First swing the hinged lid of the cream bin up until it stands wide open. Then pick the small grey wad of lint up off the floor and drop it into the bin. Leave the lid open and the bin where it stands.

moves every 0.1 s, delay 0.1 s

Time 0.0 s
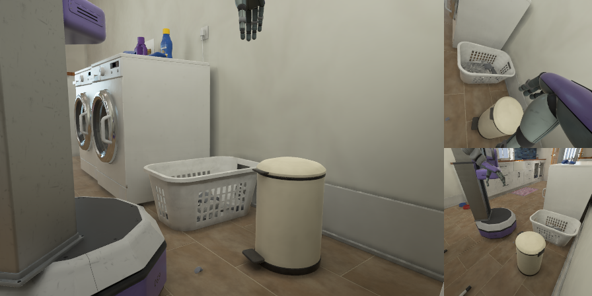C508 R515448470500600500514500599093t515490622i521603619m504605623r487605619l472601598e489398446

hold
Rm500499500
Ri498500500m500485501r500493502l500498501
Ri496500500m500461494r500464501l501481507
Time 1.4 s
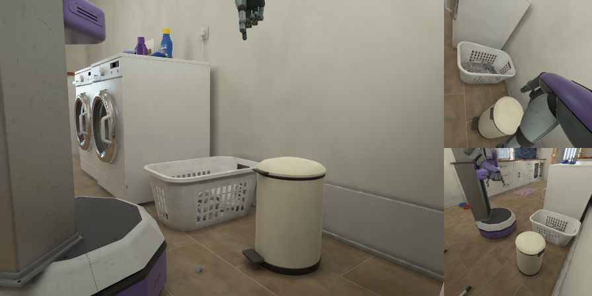C508 R515449470500600500514500599065t515490622i516603619m506537587r491532579l482532571e489399446

R499513500e499514500
R499515500e500516500
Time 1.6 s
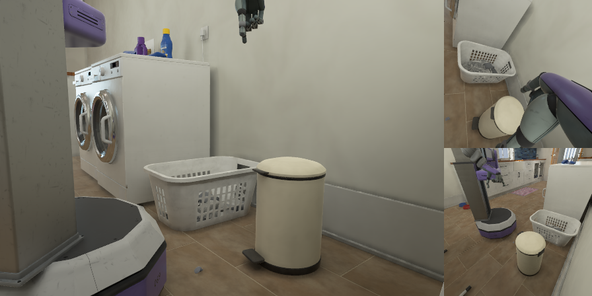C508 R515451470500600500514500599065t515490622i516603619m506537587r491531579l482532571e489401446

R500519501e500519500
R500523501e500523500
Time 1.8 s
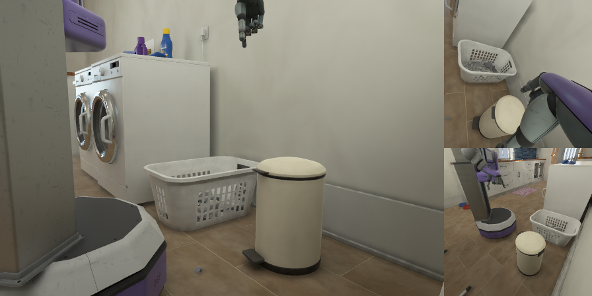C508 R514455470500600500514500599065t515490622i516603619m506537587r491531579l482532571e489404446

R500525501e500525500
R499525500e500525500
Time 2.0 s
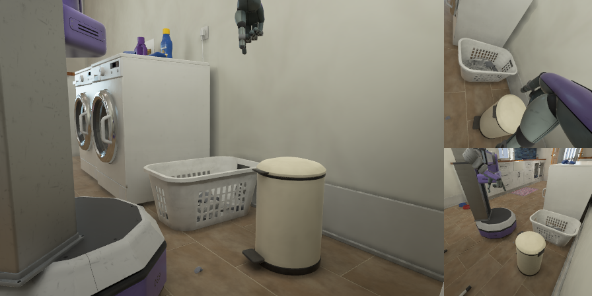C508 R515460470500600500514500599065t515490622i516603619m506537587r491531579l482532571e489409446

R499522500e500522500
R500518500e499519499
